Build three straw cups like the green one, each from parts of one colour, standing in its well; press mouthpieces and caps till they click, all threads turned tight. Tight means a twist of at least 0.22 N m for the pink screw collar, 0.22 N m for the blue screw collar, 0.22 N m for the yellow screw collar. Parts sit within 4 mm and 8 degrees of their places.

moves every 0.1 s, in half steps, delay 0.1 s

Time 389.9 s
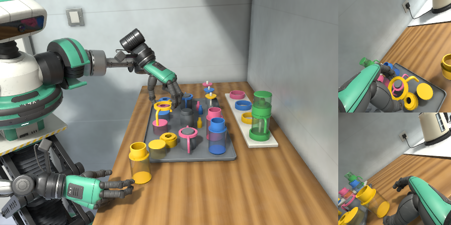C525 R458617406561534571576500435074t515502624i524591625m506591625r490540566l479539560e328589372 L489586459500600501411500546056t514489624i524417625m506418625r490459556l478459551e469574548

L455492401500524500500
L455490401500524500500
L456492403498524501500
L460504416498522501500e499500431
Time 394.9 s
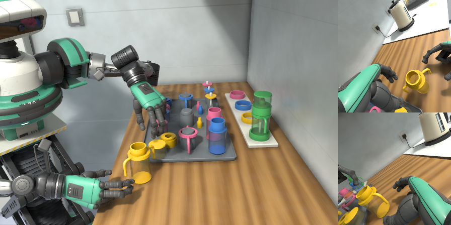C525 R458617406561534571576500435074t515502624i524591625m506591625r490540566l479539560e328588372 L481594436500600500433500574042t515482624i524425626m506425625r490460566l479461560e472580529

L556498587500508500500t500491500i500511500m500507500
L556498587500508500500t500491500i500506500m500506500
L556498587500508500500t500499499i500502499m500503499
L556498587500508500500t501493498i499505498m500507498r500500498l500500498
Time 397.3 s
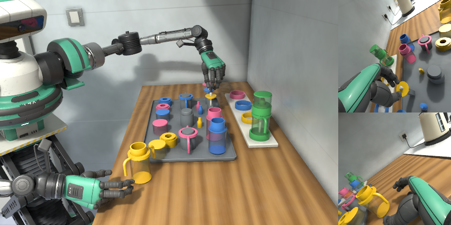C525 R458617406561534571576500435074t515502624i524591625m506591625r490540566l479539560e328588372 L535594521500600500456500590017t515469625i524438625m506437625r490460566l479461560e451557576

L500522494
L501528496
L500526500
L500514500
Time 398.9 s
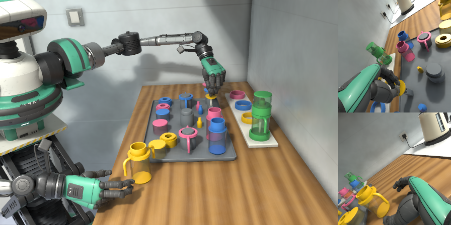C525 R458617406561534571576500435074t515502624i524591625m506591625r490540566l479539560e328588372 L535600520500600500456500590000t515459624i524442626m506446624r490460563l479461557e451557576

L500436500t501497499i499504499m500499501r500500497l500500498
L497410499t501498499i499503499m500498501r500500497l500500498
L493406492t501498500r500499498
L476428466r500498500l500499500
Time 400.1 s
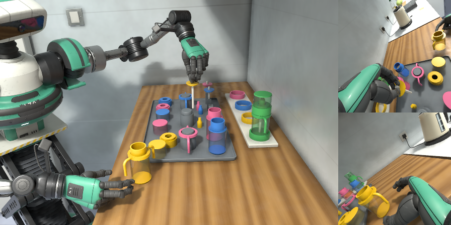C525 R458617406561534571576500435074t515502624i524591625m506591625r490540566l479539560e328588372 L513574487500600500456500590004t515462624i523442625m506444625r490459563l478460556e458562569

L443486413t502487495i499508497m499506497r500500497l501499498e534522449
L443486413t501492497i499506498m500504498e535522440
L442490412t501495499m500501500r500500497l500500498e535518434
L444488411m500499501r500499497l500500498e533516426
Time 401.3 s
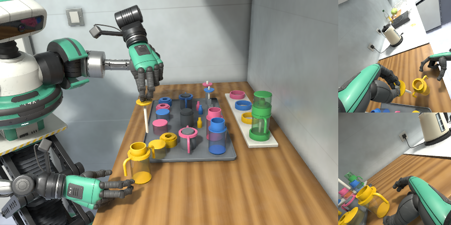C525 R458617406561534571576500435074t515502624i524591625m506591625r490540566l479539560e328588372 L476567430500600500456500590002t515461624i524443625m506445624r490458560l479459554e474569522

L476520464t502495498i499504499m500501500r500499498
L489516487t501496499
L497506497t501497499m500499500r500501500
Li499504499r500501501l500500501
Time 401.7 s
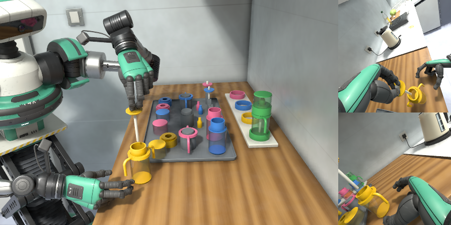C525 R458617406561534571576500435074t515502624i524591625m506591625r490540566l479539560e328588372 L472569423500600500456500590001t515460624i524443626m506446624r490458558l479459553e474569514

Lt501498500i499503499r500501502
L501504502l500501502
L501528502498500501500r500500502
L499558503496500501500i499502499m500499501
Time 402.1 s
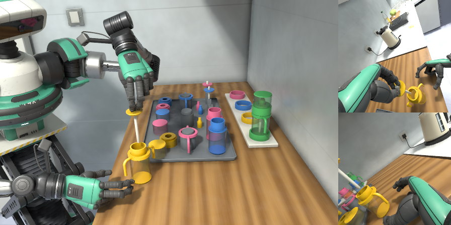C525 R458617406561534571576500435074t515502624i524591625m506591625r490540566l479539560e328588372 L472570423500600499456501590002t515461625i524443626m506445624r490459560l478460555e474570514

L499582503496500501500t501498499l501500501e498538540
L501592502r500500501l501500501e496536539
L501582502t501499499r500501502
L500564500i500502500l500500501
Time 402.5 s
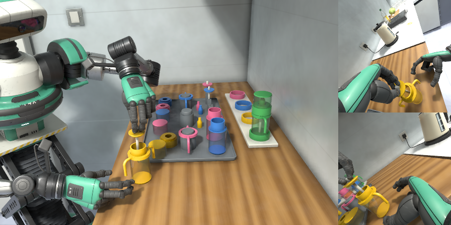C525 R458617406561534571576500435074t515502624i524591625m506591625r490540566l479539560e328589372 L472588423500600498456502590003t515461624i523443625m506444625r490459562l479460556e473577521

L498542501t501496499i500503499m500501499
L500526500
Lt500499500i500501500m500501500
L500502500t500501500i499499500m500499501
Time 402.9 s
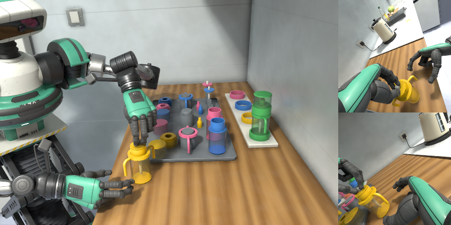C525 R458617406561534571576500435074t515502624i524591625m506591625r490540566l479539560e328588372 L472596423500600497456502590002t515461624i524443625m506445625r490460563l479460557e472581524

Lt500502500i499498500m500498501
Lt500503500i500498500m500497500
Lt500504500i500497500m500496500
Lt500507500i500495500m500494500
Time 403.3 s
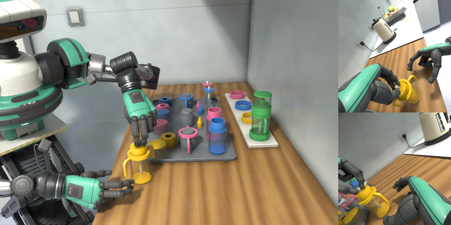C525 R458617406561534571576500435074t515502624i524591625m506591625r490540566l479539560e328589372 L472596423500600497456502590006t515463624i523441626m506442625r490460563l479460557e472582524

Lt500508501i500497500r500500501l500500501
Lt500507501r500500502l500500502
Lt500506501
L501498502t500506500i500498500m500498500r500500502
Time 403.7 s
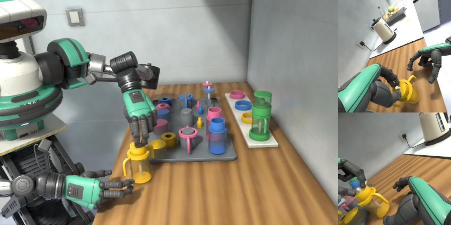C525 R458617406561534571576500435074t515502624i524591625m506591625r490540566l479539560e328589372 L472596423500600497456502590017t515469624i523437626m506437625r490460564l478460558e472582524

L502478508500494500500t500512500i500493500m500492500
L507460517500484500500t500517499i500487500m500487500l500501501
L516478543500456500500t500515500i500484500m500484500
L529510570503428501500t500513500i500483500m500483500
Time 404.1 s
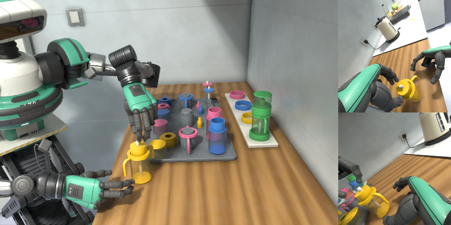C525 R458617406561534571576500435074t515502624i524591625m506591625r490540566l479539560e328589372 L473591426500600497448502585042t515484624i524427626m506427625r490460566l478461559e472580524

L536528585503414501500t500509501i500487500m500487500
L537532589503412501500t500506500
L537532589503410501500e495498531
L537532587503410501500e498488526
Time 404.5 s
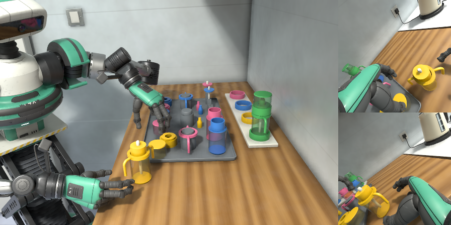C525 R458617406561534571576500435074t515502624i524591625m506591625r490540566l479539560e328588372 L480597444500600498408501539068t515495625i524412626m506412625r490460566l478461560e472580532

L536532585503412501500e502470525
L535532583503414501500e505446528
L532532574503418501500e505426523
L527534565503426503500e502426514
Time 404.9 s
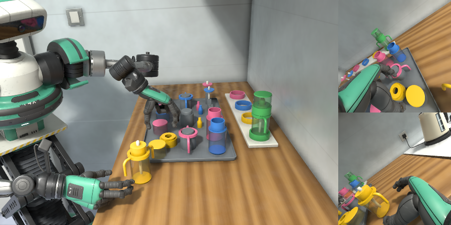C525 R458617406561534571576500435074t515502624i524591625m506591625r490540566l479539560e328589372 L488604462501600498403500476069t515495624i524412626m506411625r490460566l478461560e472574539

L519542546503452501500e499460511
L512548525502480499500e497494511
L506534511
L501512504
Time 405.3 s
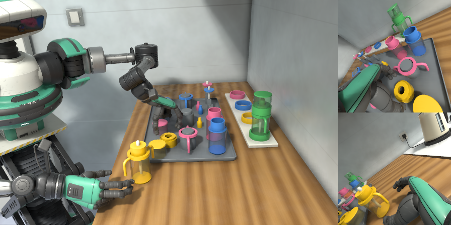C525 R458617406561534571576500435074t515502624i524591625m506591625r490540566l479539560e328588372 L492613470500600500414500448069t515495624i524412626m506411625r490460566l478461560e472565542

hold
hold
hold
hold
L497516499
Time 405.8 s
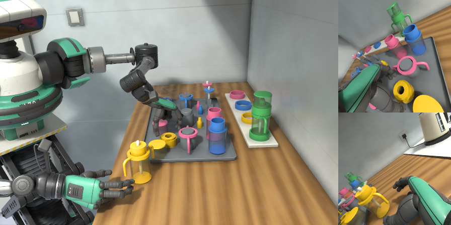C525 R458617406561534571576500435074t515502624i524591625m506591625r490540566l479539560e328588372 L492614470500600500414500449069t515495624i524412626m506411625r490460566l478461560e472565542

L495532497
L497540499
L500536500t500497500i500501500m500503500
L500522500t500491500i500506500m500508500
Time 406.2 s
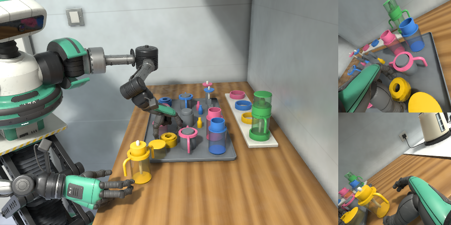C525 R458617406561534571576500435074t515502624i524591625m506591625r490540566l479539560e328588372 L491620470500600500414500449069t515495624i524412626m506411625r490460566l478461560e472567542

Lt500488500i500510500m500512500
Lt500490500i500510500m500507500
Lt500497500i500499500m500501500
Lt501489499i500501499m500504498r500500498l501499498
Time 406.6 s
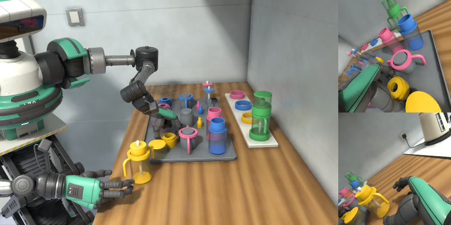C525 R458617406561534571576500435074t515502624i524591625m506591625r490540566l479539560e328588372 L491622470500600500414500449056t515490625i524418626m506419626r490460566l478461560e472568542

Lt501481498i499505499m500508498r500500497
Lt501480497i499508499m500510498l501499497
L500494500t501479497i499511499m500512498r500500497
L500468500m500513498r500500497l500500498
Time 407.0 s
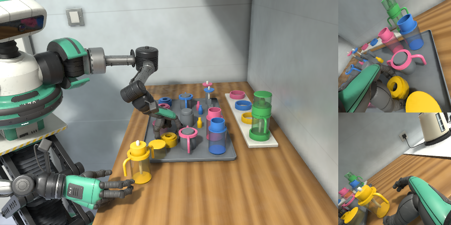C525 R458617406561534571576500435074t515502624i524591625m506591625r490540566l479539560e328588372 L491622470500600500414500449055t515487624i524417625m506418625r490460563l479460557e472568542

L497438499l500500498
L494416489r500500497l500500498e505468488
L490408476501498502500e507440470
L483420461501484502500r499500497l500499498e506408448
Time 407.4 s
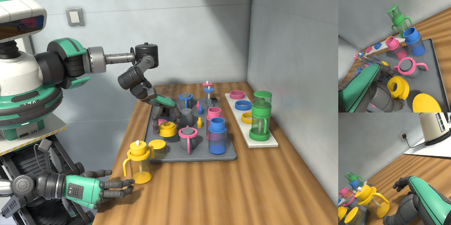C525 R458617406561534571576500435074t515502624i524591625m506591625r490540566l479539560e328588372 L490608468500600500414500449054t515487624i524418625m506418625r491460560l479460554e472564541

L480438452500468500500e501398424
Re500500500 L476452438500454500500e491402402
L469458424500446500500r500499499l500499498e479412383
L463466411500444500500e467428372
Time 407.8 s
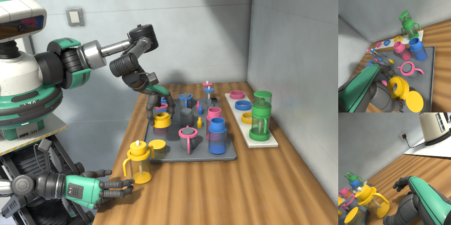C525 R458617406561534571576500435074t515502624i524591625m506591625r490540566l479539560e328588372 L486596457500600500431500428054t515487624i524418625m506418625r490460558l478459553e472544526

L462470407501444502500e457446373
L459474406501444502500r500499499e444458373
L460476408501446502500e432466379
L464482415498448501500e426478389
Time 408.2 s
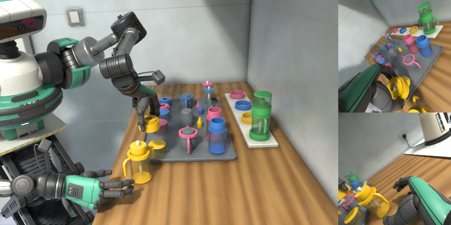C525 R458617406561534571576500435074t515502624i524591625m506591625r490540566l479539560e328588372 L478589437500600501467501406054t515487624i524418625m506418625r490458557l478458551e463532498

L470492426498452501500r500498499e426492400
L478510446498468501500e445506427
L486528471498486501500e476514464
L495530491
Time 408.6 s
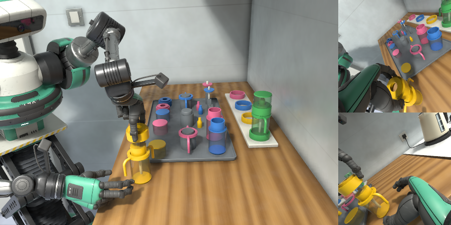C525 R458617406561534571576500435074t515502624i524591625m506591625r490540566l479539560e328588372 L472589423500600500496500400054t515487624i524418625m506418625r490457556l478458551e448530477

hold
hold
hold
L500502500
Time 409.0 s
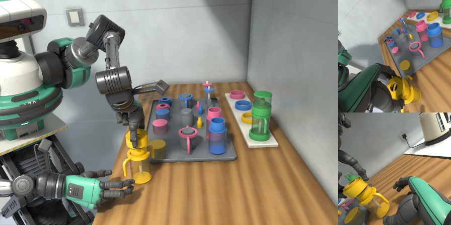C525 R458617406561534571576500435074t515502624i524591625m506591625r490540566l479539560e328588372 L472592423500600500496500400054t515487624i524418625m506418625r490457556l478458551e448531475

L502504499
L502506499
L500508500
L498512501
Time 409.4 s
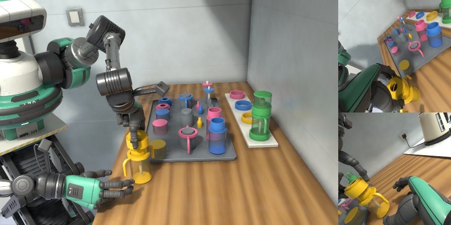C525 R458617406561534571576500435074t515502624i524591625m506591625r490540566l479539560e328588372 L472594422500600500496500400054t515487624i524418625m506418625r490457556l478458551e448532475

L498514501
hold
hold
hold
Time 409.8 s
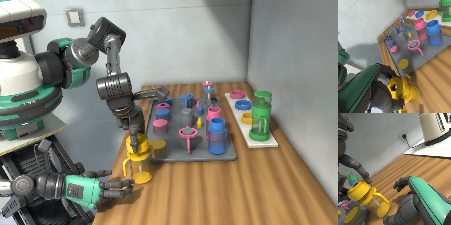C525 R458617406561534571576500435074t515502624i524591625m506591625r490540566l479539560e328588372 L472596422500600500496500400054t515487624i524418625m506418625r490457556l478458551e448533475

R517504520e516526510 L501506502t501468492i499515498m500517495r500500501
R533510538e532548521 L501512502t502458487i498521497m500522493
R543514547e542552526 L500516500t502457487m500523493
R545512548t500503500i500497500m500497500e544550532 L500512500500504500500i498522497m500524493r499500500
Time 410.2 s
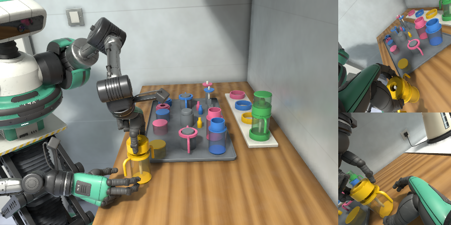C525 R463618411561534572576500435074t515502624i524591625m506591625r490540566l479539560e331593374 L472598422500600500496500400053t515487624i524418625m506419625r490457556l478458551e448533475

R541512548t500505500e542548533 L498508501500526500500t504457486
R536510541t501517500i500492500m500492499r500500497l500500498e536542533 L500508500500552500500
R523508524t500504500i500496500m500496500r499500500l500499500e522528522 L500508500500576500500
Rt500498500i500492500m500493500r500500501e507510510 L499508498500594500500e521472546
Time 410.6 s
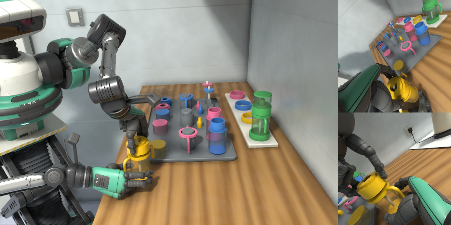C525 R471621421561534572576500435061t515510625i524586625m506585625r490540565l479539559e340603381 L472598422500600500471500404053t514487624i525419625m507419625r489457556l478458551e448531476

Rt500497500i500490500m500490500l500500501 L497508499500602500500e541488560
Rt501514499i500494500m500494499r500500499l500501499 L499506498498604501500e536482566
Rt502532494i499489498m500489497r500500497l500500498 L499506498498604501500
Rt503545487i498482496m500483494l501500497 L497506497500602500500
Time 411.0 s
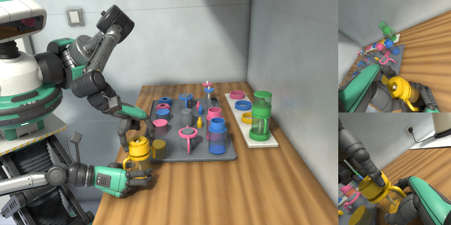C525 R471621421561534571576500435053t515510624i524578625m506578625r490540565l479539559e341604382 L472598422500600500414500449053t514486624i525419625m507419625r489457556l478458551e454526488

Rt503542488i498481496r500500497l501500497 L496506499500602500500e528488581
Rt504543487i498477495m499478493r500500497 L496506499500604500500t505458487i497522496r500500499
Rm499478494r500500497l500500498 L496504501500604500500e532510593
Rr500500497l500500498 L496504501498604501500
